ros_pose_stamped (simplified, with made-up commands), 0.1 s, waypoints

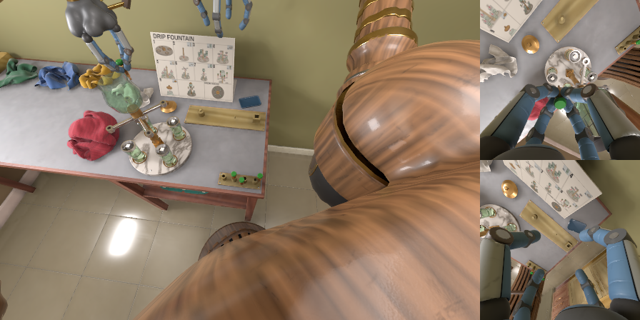R 740 -400 1267, 0 0 -100, -70 -71 0, 108, tips 0 -64 178, 64 0 179, 0 64 178, -64 0 179. L 791 -17 1216, -11 -2 -99, -62 -78 9, 12, tips 0 15 178, 16 0 178, 0 -16 178, -15 0 178. Base. Camera 93 -39 1608, 39 -26 -89, -55 -83 0
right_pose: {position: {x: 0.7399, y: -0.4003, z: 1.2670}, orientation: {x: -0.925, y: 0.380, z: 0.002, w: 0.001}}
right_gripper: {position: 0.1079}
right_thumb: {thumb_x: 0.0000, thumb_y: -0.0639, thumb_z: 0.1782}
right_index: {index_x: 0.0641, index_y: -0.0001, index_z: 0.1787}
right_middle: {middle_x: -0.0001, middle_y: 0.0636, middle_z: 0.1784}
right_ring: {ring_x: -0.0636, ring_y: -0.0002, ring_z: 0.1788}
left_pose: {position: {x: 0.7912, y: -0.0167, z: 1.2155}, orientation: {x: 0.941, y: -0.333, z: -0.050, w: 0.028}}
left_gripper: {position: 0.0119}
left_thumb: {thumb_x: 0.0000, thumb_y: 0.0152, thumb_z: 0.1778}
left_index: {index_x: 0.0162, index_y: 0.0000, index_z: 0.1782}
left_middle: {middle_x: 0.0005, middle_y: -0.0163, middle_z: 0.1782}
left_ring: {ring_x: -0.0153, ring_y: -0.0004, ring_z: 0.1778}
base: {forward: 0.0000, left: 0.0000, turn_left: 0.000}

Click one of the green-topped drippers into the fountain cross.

right_pose: {position: {x: 0.7398, y: -0.4003, z: 1.2670}, orientation: {x: -0.925, y: 0.380, z: 0.002, w: 0.000}}
right_gripper: {position: 0.1084}
right_thumb: {thumb_x: 0.0000, thumb_y: -0.0638, thumb_z: 0.1782}
right_index: {index_x: 0.0637, index_y: 0.0000, index_z: 0.1786}
right_middle: {middle_x: 0.0000, middle_y: 0.0640, middle_z: 0.1784}
right_ring: {ring_x: -0.0636, ring_y: -0.0003, ring_z: 0.1788}
left_pose: {position: {x: 0.7966, y: 0.0292, z: 1.1761}, orientation: {x: 0.949, y: -0.312, z: -0.048, w: 0.024}}
left_gripper: {position: 0.0000}
left_thumb: {thumb_x: 0.0000, thumb_y: -0.0125, thumb_z: 0.1582}
left_index: {index_x: -0.0245, index_y: -0.0008, index_z: 0.1455}
left_middle: {middle_x: -0.0005, middle_y: 0.0246, middle_z: 0.1464}
left_ring: {ring_x: 0.0235, ring_y: 0.0006, ring_z: 0.1470}
base: {forward: -0.0001, left: -0.0003, turn_left: 0.000}
